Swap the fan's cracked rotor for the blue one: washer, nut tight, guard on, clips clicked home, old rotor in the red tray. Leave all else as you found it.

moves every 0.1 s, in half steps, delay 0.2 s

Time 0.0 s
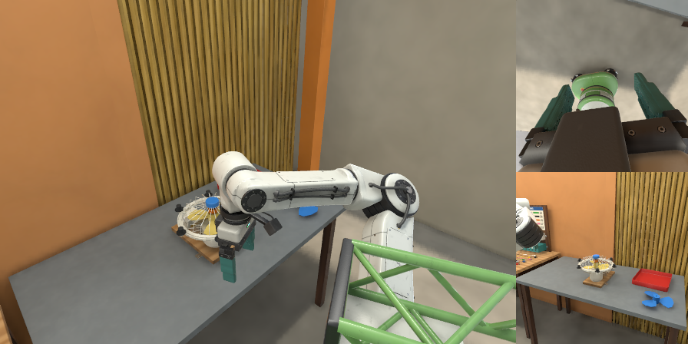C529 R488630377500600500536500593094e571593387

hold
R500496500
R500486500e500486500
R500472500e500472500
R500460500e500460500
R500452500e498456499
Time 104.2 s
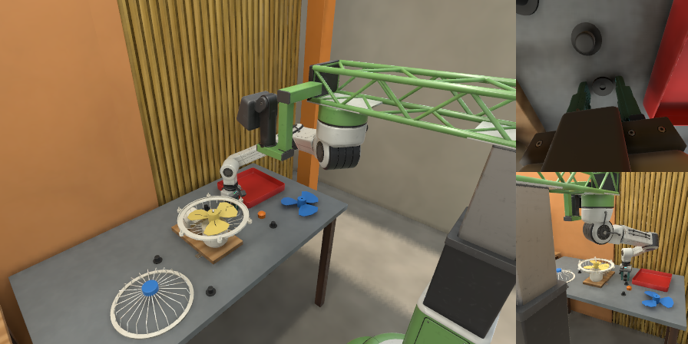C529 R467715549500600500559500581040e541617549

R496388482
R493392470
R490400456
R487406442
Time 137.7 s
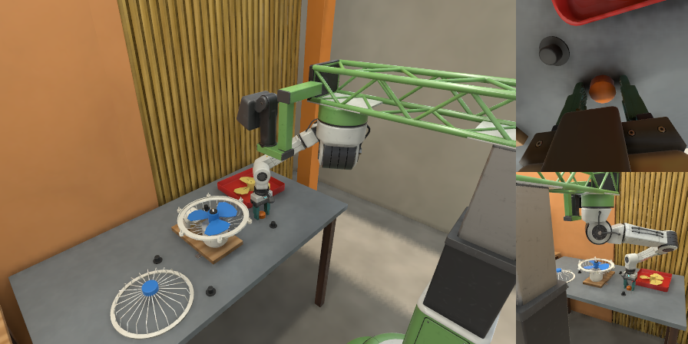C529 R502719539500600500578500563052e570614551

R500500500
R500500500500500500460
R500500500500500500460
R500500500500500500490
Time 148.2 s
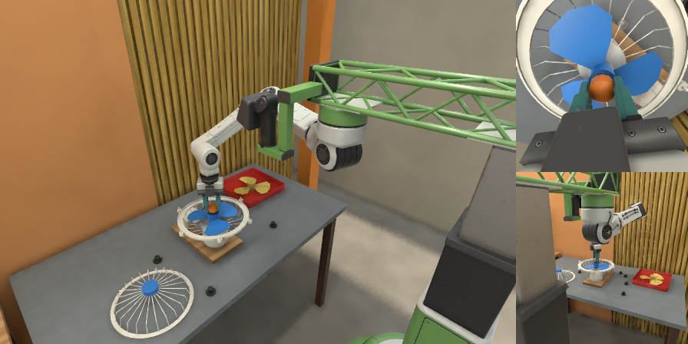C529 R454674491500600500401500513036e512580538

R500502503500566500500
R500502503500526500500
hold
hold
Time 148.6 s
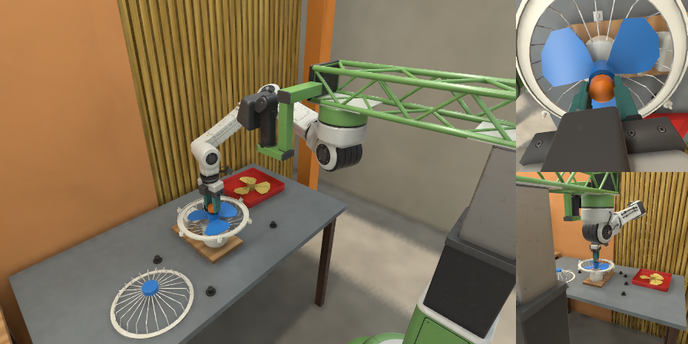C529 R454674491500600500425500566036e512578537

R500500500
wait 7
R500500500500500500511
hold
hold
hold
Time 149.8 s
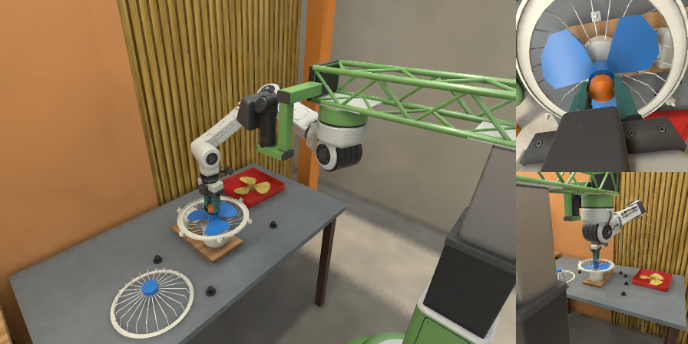C529 R454674491500600500425500567036e512578537

hold
hold
hold
R500500500500472500500
R500500503500428500500
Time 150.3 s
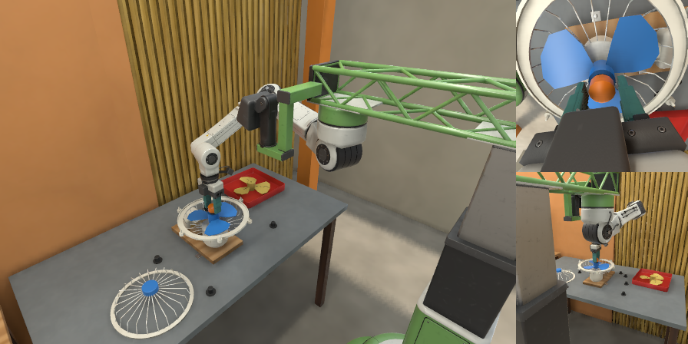C529 R454674491500600500425500567047e512578537

R500502503500400500500
R500500500500392500500
R500498500500392500500
R500500500500390500500
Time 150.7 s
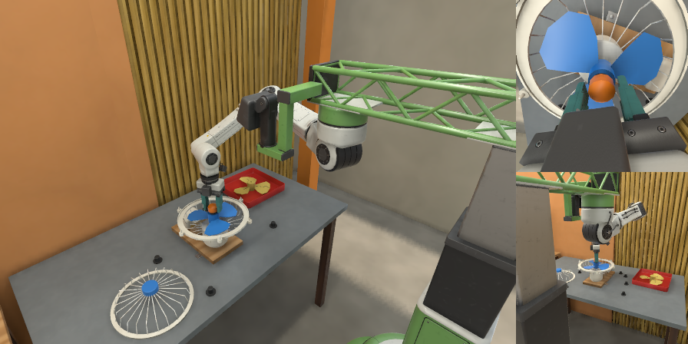C529 R454674491500600500400500509047e513581538

R500500500500390500500
R500500500499390501500
R500498500499390501500
R501500499500390500500
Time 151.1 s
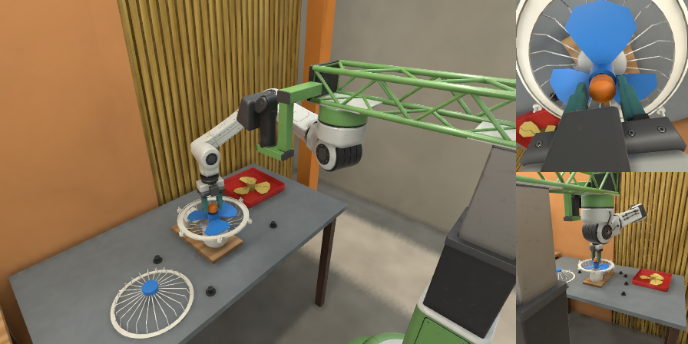C529 R454674491500600500424500435047e513583539

R501500499500392500500
R500500500500392500500
R500498500501390501500
R500498500500390500500
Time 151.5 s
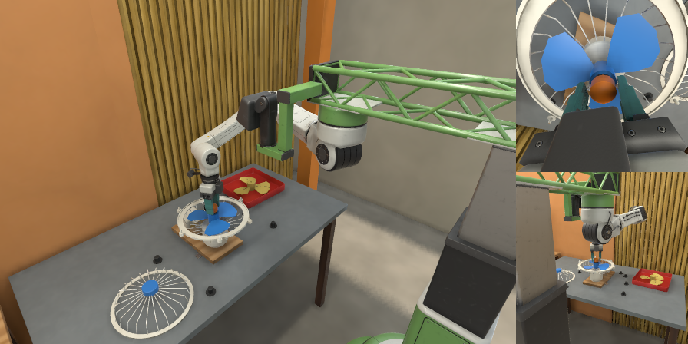C529 R454674491500600500494500400047e514586540

R501500499500390500500
R500500500500390500500
R500500500500390500500
R500500500500390500500
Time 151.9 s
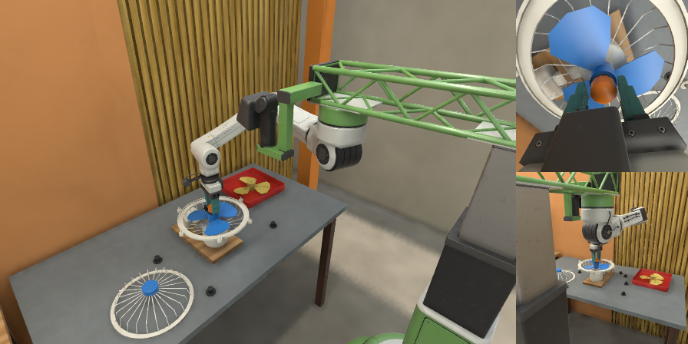C529 R454674491500600500568500427047e514587540

R500500500500390500500
R500498500500392500500
R500498500500392500500
R501500499500390500500
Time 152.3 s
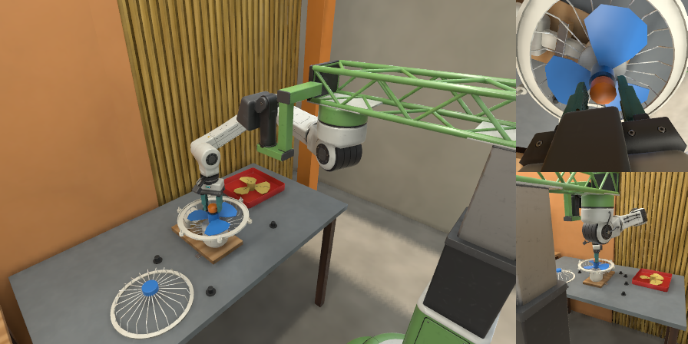C529 R454674491500600500600500499047e515589540

R501500499500390500500
R501500501500390500500
R501498501500390500500
R500498500500392500500
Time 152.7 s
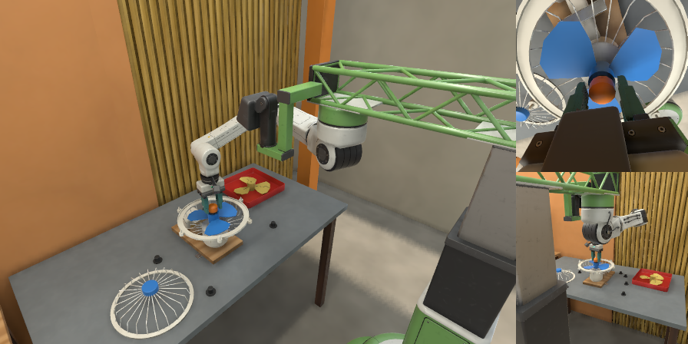C529 R454674491500600500570500571047e515590541

R500500500500418500500
R500500500500462500500
R500500500500490500500
R500498500500500500460
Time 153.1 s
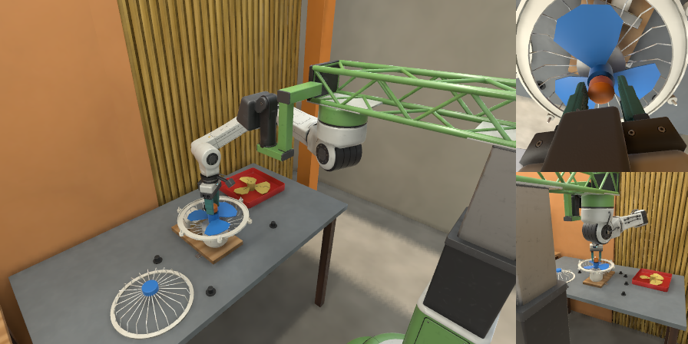C529 R454674491500600500521500598047e515591541

R500498500500500500460
R500498500500500500460
R500500500500500500460
R500500503500502500463
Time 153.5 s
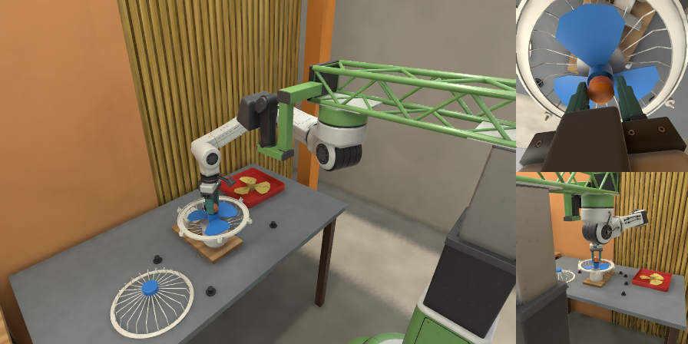C529 R454674491500600500520500598036e515591541

hold
hold
R500500503501528499500
R500500503501572499500
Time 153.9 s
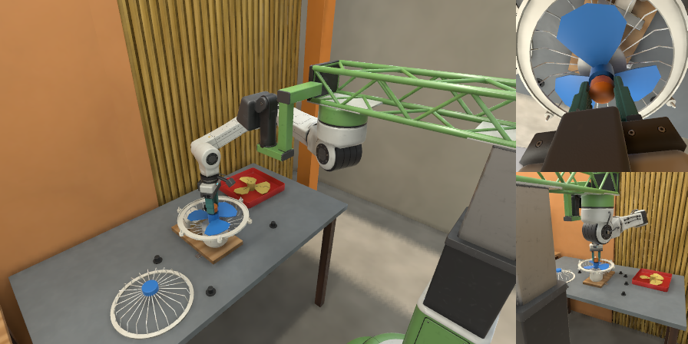C529 R454674491500600500520500598036e515591541

R500500503500602500500
R500500503501610499500
R500500503501612499500
R500500503500612500500
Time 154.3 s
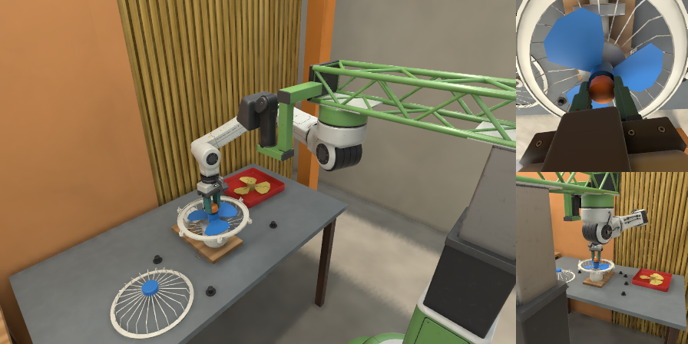C529 R454674491500600500574500567036e515590541

R500500503500612500500
R500500503500612497500
R500500503499612499500
R500500503499612499500
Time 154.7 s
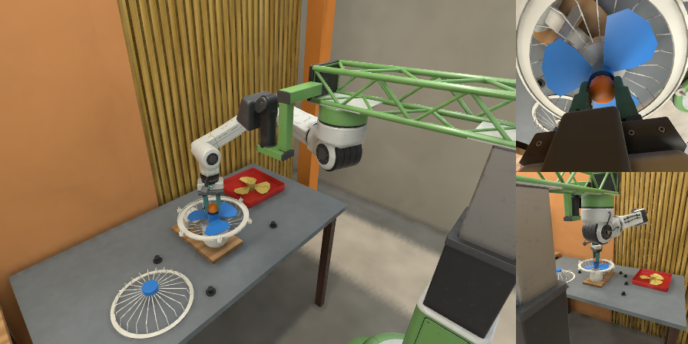C529 R454674491500600500600500493036e515589540

R500500503499612499500
R500500503499612499500
R500500503499612499500
R500500503499612499500
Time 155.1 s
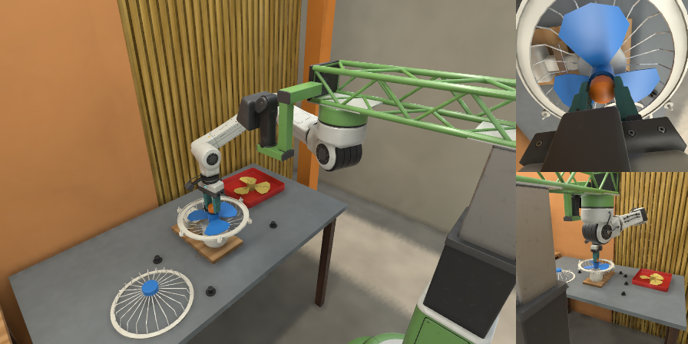C529 R454674491500600500564501423036e514587540

R500500503499612499500
R500500503499612499500
R500500503499612499500
R500500503500612500500
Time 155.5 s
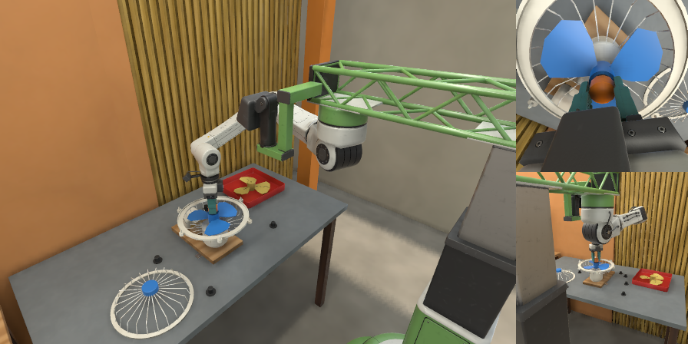C529 R454674491500600500488500401036e514586539

R500500503500614500500
R500500503500614500500
R499500504500612500500
R499500504500612500500
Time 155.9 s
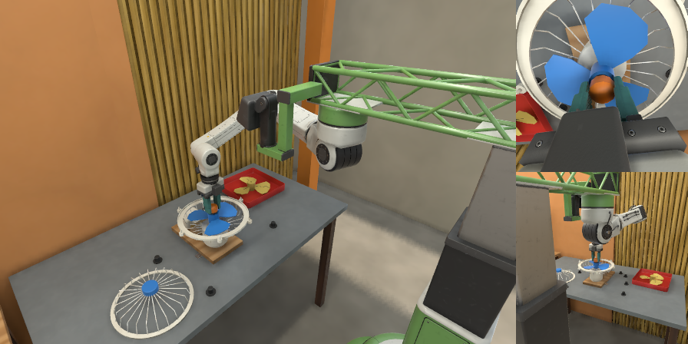C529 R454674491500600500420500440036e513584539

R499500504500612500500
R500500503500612500500
R500500503500612500500
R501500504500612500500
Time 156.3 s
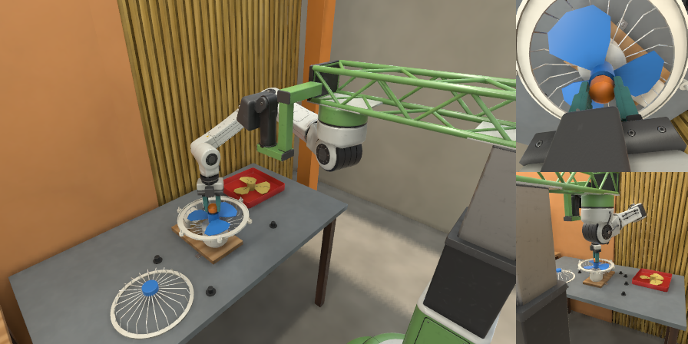C529 R454674491500600500401500517036e513581538

R501500504500584500500
R501500504500540500500
hold
hold
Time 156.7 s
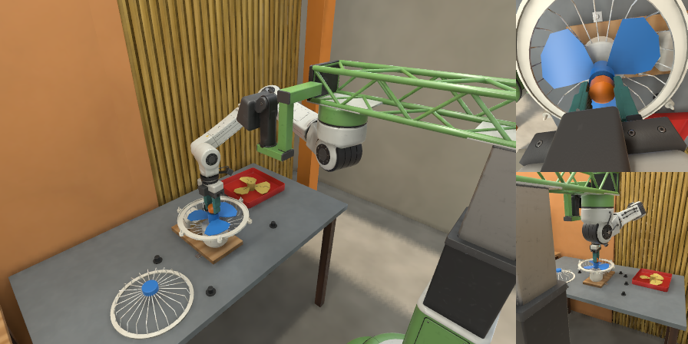C529 R454674491500600500426500567036e512579537

R500500500500500500500
hold
hold
hold
R501500501500500500511
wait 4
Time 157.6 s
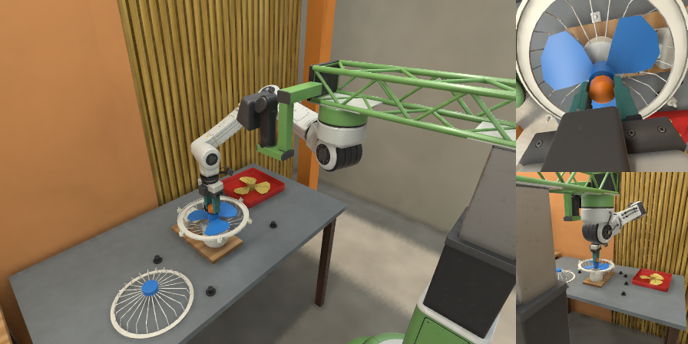C529 R454674491500600500426500568036e512579537

hold
R499498499500496500500
R500498500500462500500
R500500503500420500500
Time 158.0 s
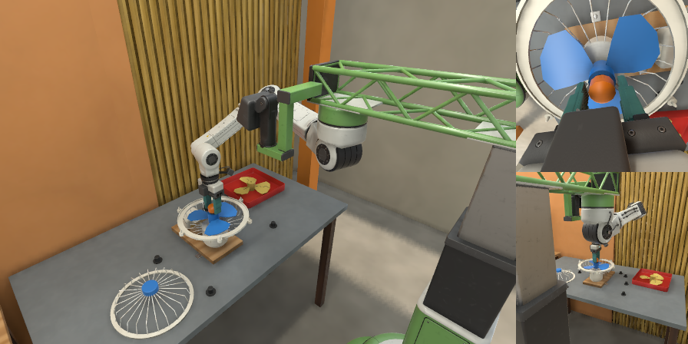C529 R454674491500600500426500567047e512579537

R500500503500396500500
R500500500500390500500
R501500499500390500500
R501500501500390500500
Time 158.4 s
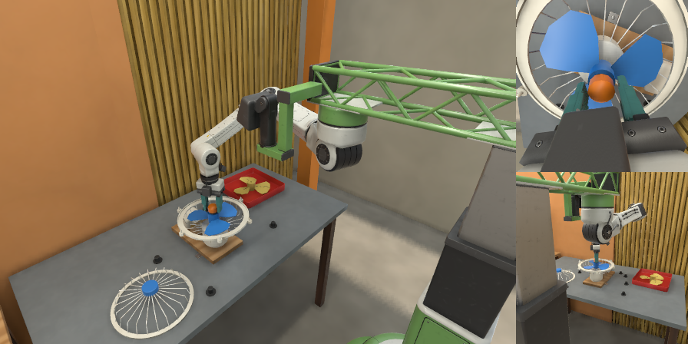C529 R454674491500600500400500505047e513582538

R500498500499390501500
R500498500499390501500
R500500500500390500500
R500500500501390501500
